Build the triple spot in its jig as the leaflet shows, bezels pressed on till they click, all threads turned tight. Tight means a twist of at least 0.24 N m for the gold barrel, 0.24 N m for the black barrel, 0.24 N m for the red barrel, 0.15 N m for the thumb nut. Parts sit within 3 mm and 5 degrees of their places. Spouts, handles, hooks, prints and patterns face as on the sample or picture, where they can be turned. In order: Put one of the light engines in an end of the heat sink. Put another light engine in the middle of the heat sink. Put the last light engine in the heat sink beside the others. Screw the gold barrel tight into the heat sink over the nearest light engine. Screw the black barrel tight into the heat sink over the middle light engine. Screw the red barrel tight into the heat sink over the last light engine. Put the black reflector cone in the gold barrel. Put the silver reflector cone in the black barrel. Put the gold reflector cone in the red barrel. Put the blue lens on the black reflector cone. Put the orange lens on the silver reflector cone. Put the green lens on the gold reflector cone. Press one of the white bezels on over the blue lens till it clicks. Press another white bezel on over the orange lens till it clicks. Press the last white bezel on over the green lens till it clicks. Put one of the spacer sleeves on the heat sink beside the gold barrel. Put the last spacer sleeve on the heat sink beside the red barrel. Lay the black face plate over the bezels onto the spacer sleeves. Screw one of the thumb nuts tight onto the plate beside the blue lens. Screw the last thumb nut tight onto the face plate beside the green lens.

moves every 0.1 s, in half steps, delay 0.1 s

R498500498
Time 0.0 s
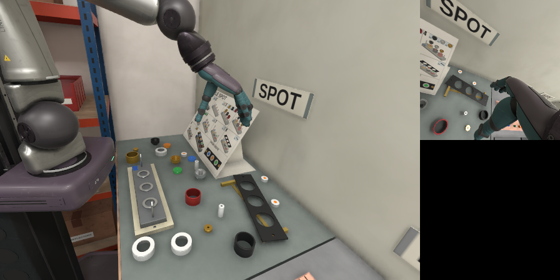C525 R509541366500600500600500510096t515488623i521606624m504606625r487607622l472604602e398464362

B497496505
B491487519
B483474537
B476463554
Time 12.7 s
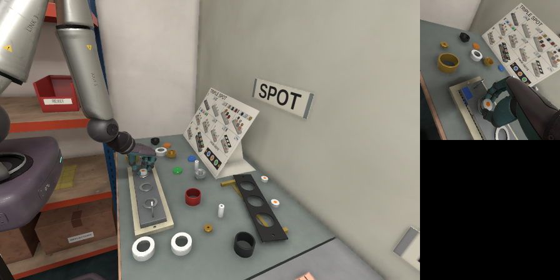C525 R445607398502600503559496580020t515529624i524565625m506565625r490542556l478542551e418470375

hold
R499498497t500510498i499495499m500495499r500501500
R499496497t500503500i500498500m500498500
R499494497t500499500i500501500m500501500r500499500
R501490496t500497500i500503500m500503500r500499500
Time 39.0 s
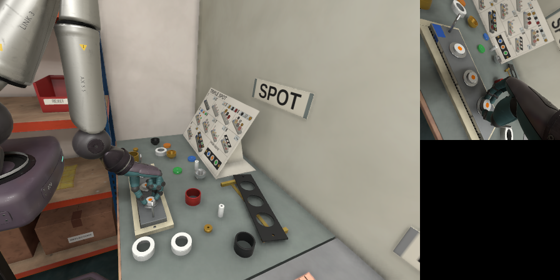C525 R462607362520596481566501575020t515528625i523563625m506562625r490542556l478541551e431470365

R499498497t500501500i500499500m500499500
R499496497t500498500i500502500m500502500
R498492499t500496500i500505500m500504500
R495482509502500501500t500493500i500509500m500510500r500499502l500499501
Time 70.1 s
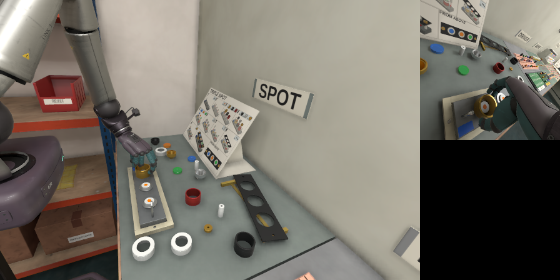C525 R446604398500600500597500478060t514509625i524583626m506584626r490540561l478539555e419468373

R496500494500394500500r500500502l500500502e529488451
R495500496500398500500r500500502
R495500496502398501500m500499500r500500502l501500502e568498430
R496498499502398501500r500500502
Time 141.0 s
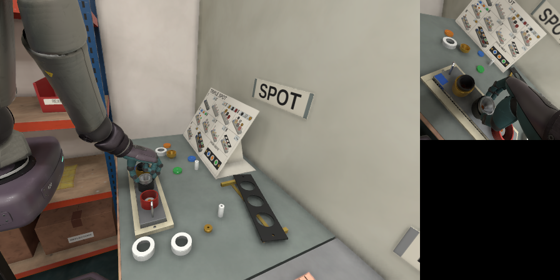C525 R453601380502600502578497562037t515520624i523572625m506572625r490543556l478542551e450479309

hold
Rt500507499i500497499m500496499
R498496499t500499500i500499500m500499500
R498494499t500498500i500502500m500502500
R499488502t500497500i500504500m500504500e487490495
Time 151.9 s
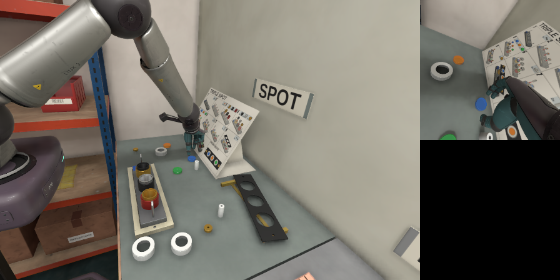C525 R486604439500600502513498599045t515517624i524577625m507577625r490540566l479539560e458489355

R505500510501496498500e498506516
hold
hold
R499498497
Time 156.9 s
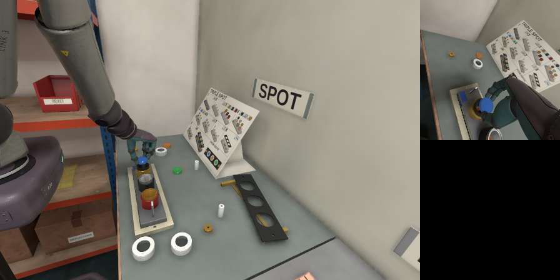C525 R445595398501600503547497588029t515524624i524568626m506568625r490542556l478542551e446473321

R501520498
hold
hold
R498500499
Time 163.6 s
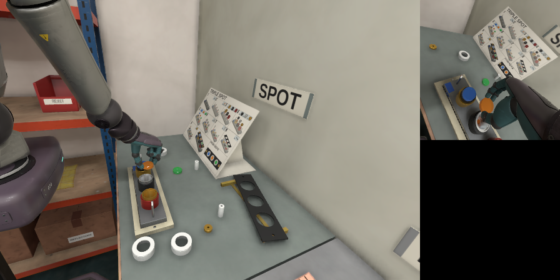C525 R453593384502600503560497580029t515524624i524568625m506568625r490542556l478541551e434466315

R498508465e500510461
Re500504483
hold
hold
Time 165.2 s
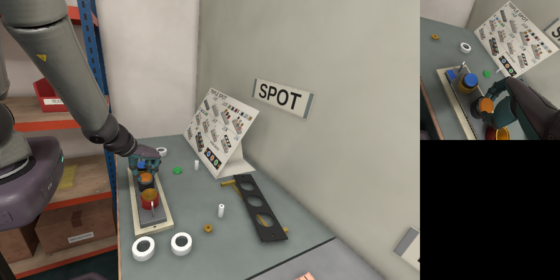C525 R453599380501600502560497580029t515524624i523568625m506568625r490543556l478541551e441471311

hold
R498496499t500511497i500495499m500494498
R498494499t500504499i500498500m500498499
R498492499t500499500i500501500m500501500
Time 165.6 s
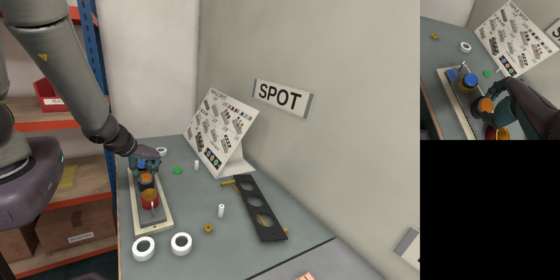C525 R453598380502600502560498580030t514523624i524568625m506569626r490543556l478541551e440471311

R500490500t500497500i500503500m500503500
R504482506500502500500t500495500i500505500m500505500
R511476517500506500500t501493500i500507500m500508500r500498503l500499503
R525478540500516500500t501496500i500505500m500505500r500499503
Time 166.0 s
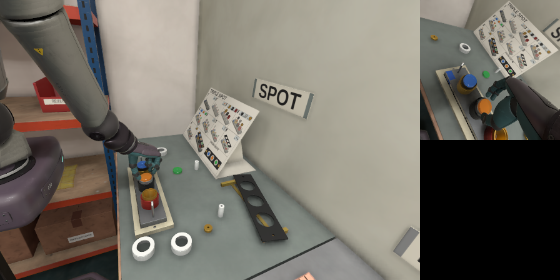C525 R454596381502600502561498579041t514518624i524574625m506575626r490543557l478541551e437468313

R540488564500526500500i500503500r500498506l501498506
R553500587500534500500r500499504l501499503
R557510597500536500500e533514615
R558522601501540498500r500500502l500500502
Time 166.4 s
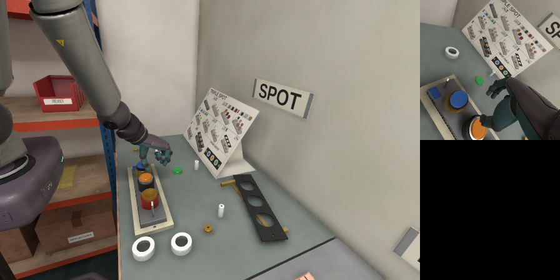C525 R462595394501600502574498568046t515516624i524577625m506577626r490541562l479539556e438467330

R555530598501540498500r500500502
R549534590501540498500r500500502
R543534578500536500500r500500502l501500502
R531528559500530500500
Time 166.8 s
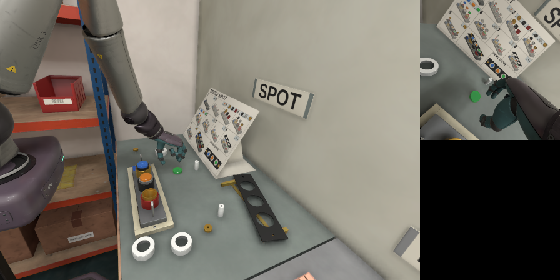C525 R471601410502600501587498549046t515516624i524577625m506577626r490541565l478539558e446474347

R520520542500522500500
R510510523
hold
hold
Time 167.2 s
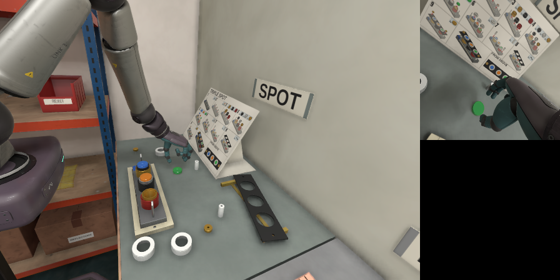C525 R474604416502600501591498540046t515516624i524577625m506577626r490541566l479539559e448478354

hold
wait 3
R499510497
R499524497
R501542498
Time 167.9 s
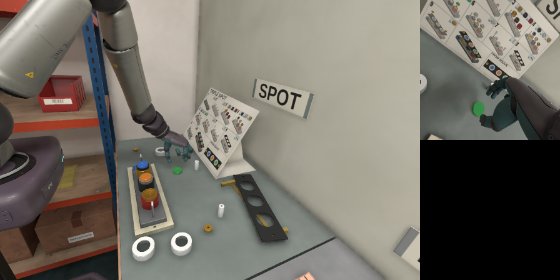C525 R474604416502600501591498540046t515516624i524577625m506577626r490541566l479539559e449479355

R500550500e539546515
R498548499e535546515
R499540497t500505500i500495500m500494500e531540510
R499526497
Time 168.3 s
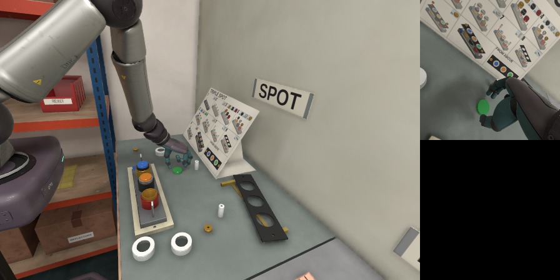C525 R474613416502600501591498540045t515517624i524577625m506577626r490541566l479539559e455486357

R499516497t500505500i500495500m500494500
Rt500504500i500495500m500494500
Rt500504500i500495500m500494500
Rt500499500i500495500m500499499
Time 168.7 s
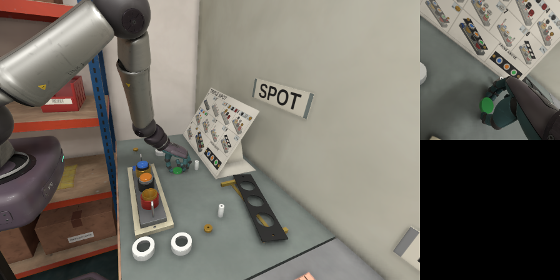C525 R474615416502600501591498540033t515522625i524569625m506569626r490541566l479539559e457488357

Rt500501500i500499500m500498499
Rt500508498i500498499m500496498l500500499
R500496496t501513497i499497499m500494498r500500497l500500497
R497482486
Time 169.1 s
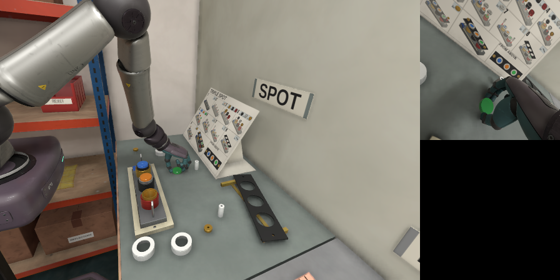C525 R474615416502600501591498540031t515522624i524568625m506568625r490541565l479539559e457488357

R496466471i499496499r500500497l501501497
R493450440t500510498i499495499m500494498r500500497l501501498
R491442411l501501498
R488440391t500511498r500500497l500500498
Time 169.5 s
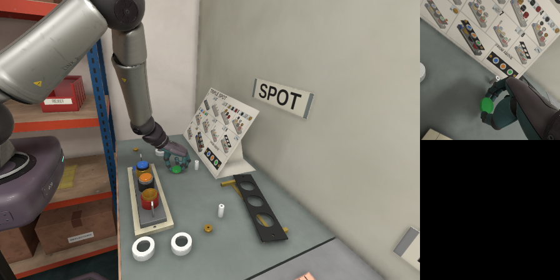C525 R474610410502600501591498540030t516523624i523568625m506568625r490541561l479540555e452480351

R487440384l500500498
R483444382t500512498m500493498r500501497l500500498e434434410
R479446383i500494499l500501498e425438411
R471456380t500513497r500501498
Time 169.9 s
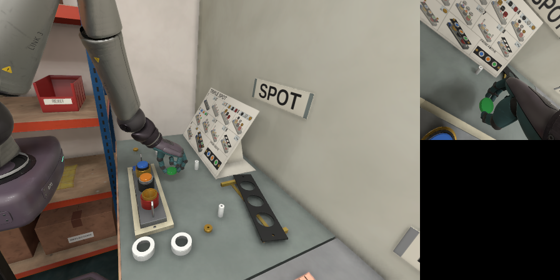C525 R471600391502600501591497540030t515523624i523568625m506568625r490541558l479540553e441468335

R464464381r500501498l500501499
R459478388
R459488399
R464498420t501514497i499494498m500492498r499501499
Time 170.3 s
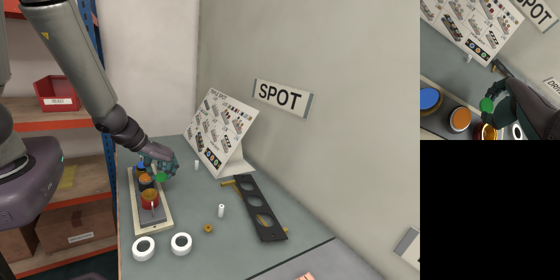C525 R466594371502600501591497540030t515523624i524568626m506568625r490542556l478542551e429462322

R475500443
R484502468
hold
hold
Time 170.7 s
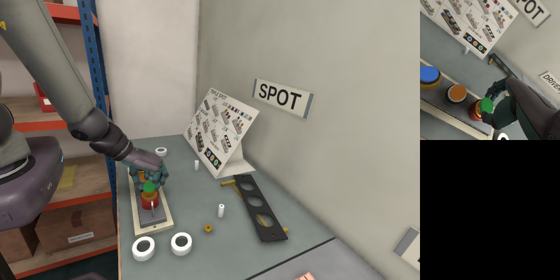C525 R461594362502600501591498540030t515523624i524568625m507568626r489543556l478542551e426461317

hold
hold
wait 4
R501510498
R503520499
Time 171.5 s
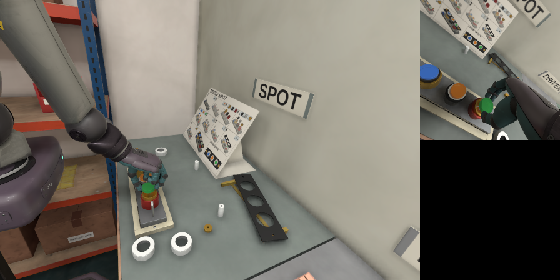C525 R461594361502600501591498540030t515523624i524568625m507568626r489543556l478542551e426461317

R503524499
R501522498
hold
hold
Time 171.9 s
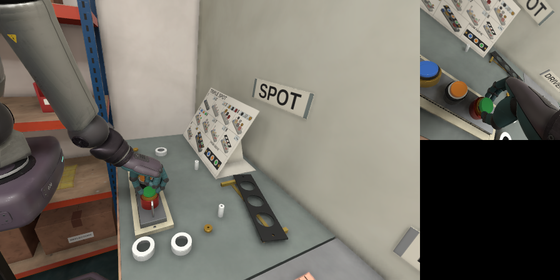C525 R462598361502600501591498540030t515523624i524568625m507568626r489543556l478542551e433465316

hold
hold
R498498499t501507499i499497500m500496499
R498496499t500499500i500499500m500499500
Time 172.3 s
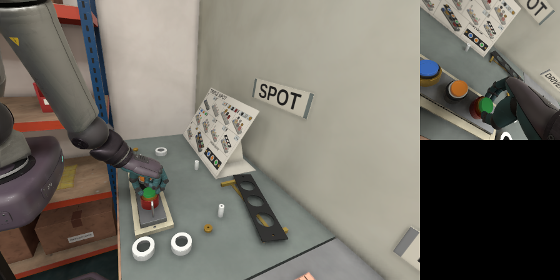C525 R462598361502600501591498540030t515523624i524568625m507568626r489543556l478542551e433465316

R498494499t500498500i500502500m500502500
R499490502t500496500i500504500m500504500
R498482512500498500500t500494500i500508500m500510500r500499502l500499502
R497474529500496500500t500496500m500508499r501497503l500499504
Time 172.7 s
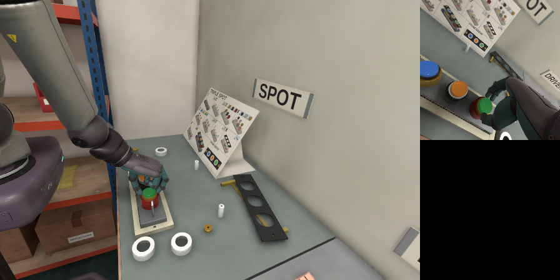C525 R462597362502600501591498541040t515518624i524573625m507573626r490543556l478541552e431464317

R496472561500490500500m500504499r500498506l500499503
R493474591500486500500t500497500i500505500m500504500r500499504l501499505e480484559
R491480614500484500500t500492500i500509500m500508500e495492569
R489484624499484502500r500500502l501499503e504500572
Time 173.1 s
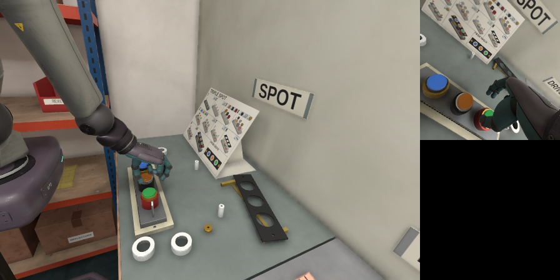C525 R461593375502600501588498547053t515513624i524581625m507581626r490540562l478540557e427461326

R488490626499488502500r500500502l500500502
R486494627499490502500r500500502
R484500627500492500500r500500502
R482504626r500500502l501500501
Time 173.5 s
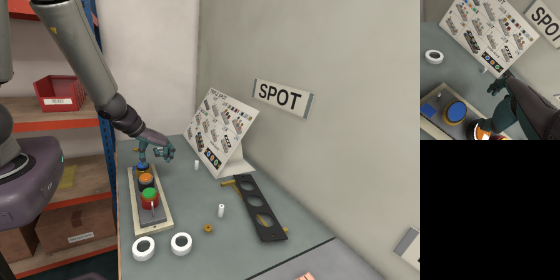C525 R459592397501600500585499553062t515509624i524585625m507585625r490540564l478540559e429462340

R481510623500496500500e536532578
R479514623r500500501e540540580
R477520622500498500500
R477526622502498501500
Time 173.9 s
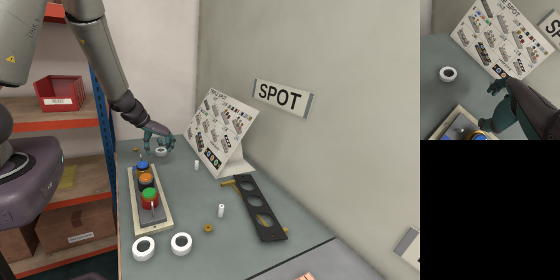C525 R456594416501600500584499554062t515508624i524585625m507585625r490540566l479539560e434466350

R478532620502496501500
R479534616
R478532607500498500500
R480528597
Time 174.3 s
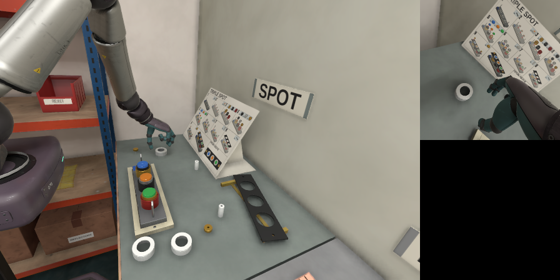C525 R452600439500600500583500555062t515508624i524585625m507585625r490540566l479539560e440478368

R484522575
R488516553
R494508528
hold
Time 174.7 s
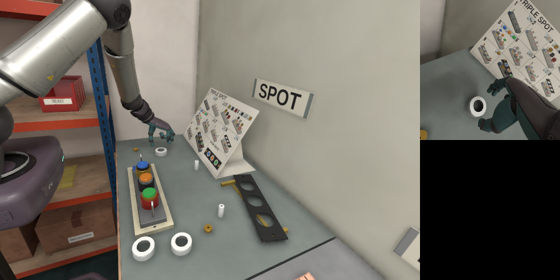C525 R450604450500600500583500555062t515508624i524585625m507585625r490540566l479539560e441484377

hold
hold
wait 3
R499518497
R498536499
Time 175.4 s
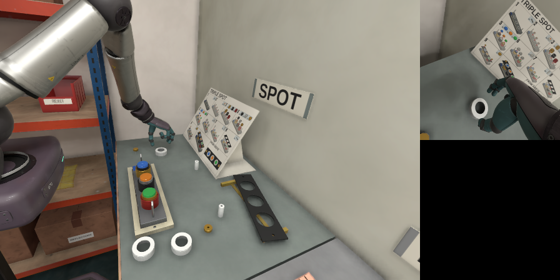C525 R450604451500600500583500555062t515508624i524585625m507585625r490540566l479539560e441485377

R498554499
R498554499t500505500i499495500m500495500
R499540497
R499520497t500505500i500495500m500495500e512520507
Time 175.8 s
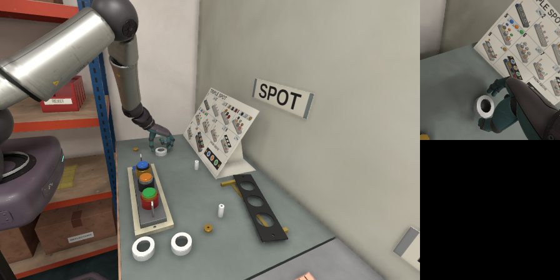C525 R450613451500600500583500555055t515512624i524581625m507581625r490540566l479539560e443491382

R499506497t500504500i500495500m500495500
Rt500504500i500495500m500495500
Rt500499500i500495500m500495500
Rt500508499i500497499m500497499l500500499
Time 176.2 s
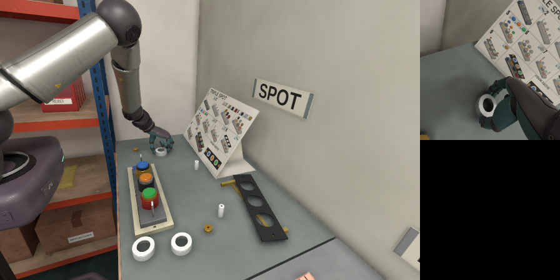C525 R450614451500600500583500555049t515513625i524577626m507577626r490540566l479539560e444492382

Rt501524495i499491498m499491497r500500498l500500497
R500496496t503539490i498485497m499485495r500500497
R501484487499496502500t504539488i498482496m499482494r500500497l501500497
R503468471499494504500t504540487i498479495m500479493r500500497
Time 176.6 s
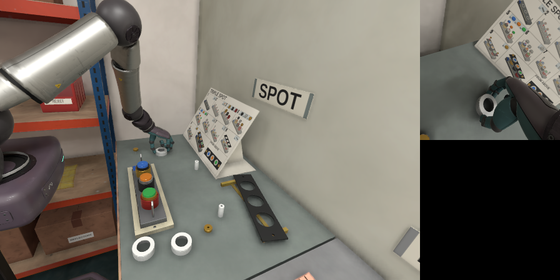C525 R450614450500600500583500556045t515517624i523576625m506577625r490540563l479540557e444491381

R507454443496488505500r500500497l501501498
R511446414495484507500r500500497l500500498
R515444394495482509500r500500497l500500498
R516446386495480509500
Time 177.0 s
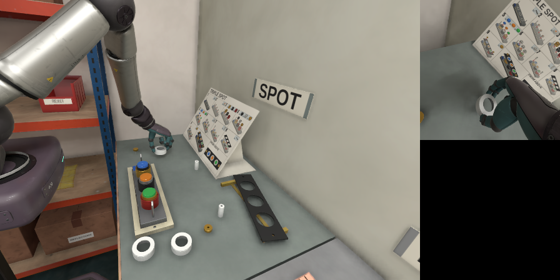C525 R451605438497600497578504562045t515517624i524576625m507577625r490540560l479540554e443481369

R516448384493482508500r500501498l500501498
R512448385493482508500
R502452383490482509500
R491456383490482509500r500501499l500501499
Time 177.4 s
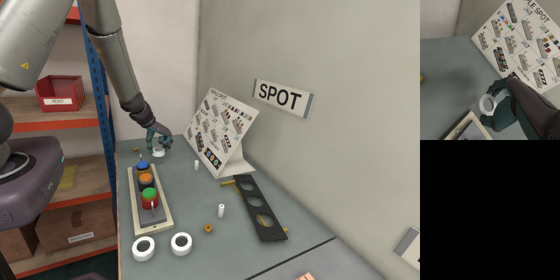C525 R453597419492599493571511570045t515517624i524576625m507577625r490541558l478541552e436468353

R477466393491482507500
R465476407493484508500
R463488428493486506500r499501499l500500499
R468496449494490504500
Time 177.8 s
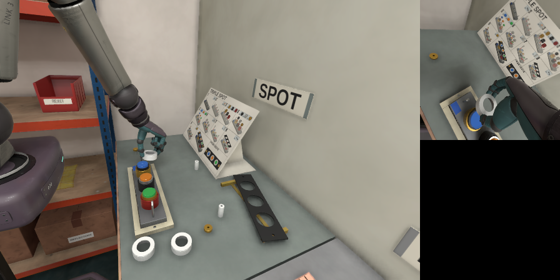C525 R449592402489599487563517576045t515517624i524576625m507577625r490542557l478542551e424460343

R478500472
hold
hold
R499500497
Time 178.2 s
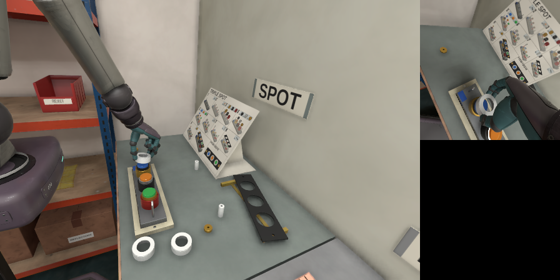C525 R446592399489598485561519577045t515517624i524576625m507577625r490542556l478542551e422459342

hold
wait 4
R500508500
R499516502
R499522502
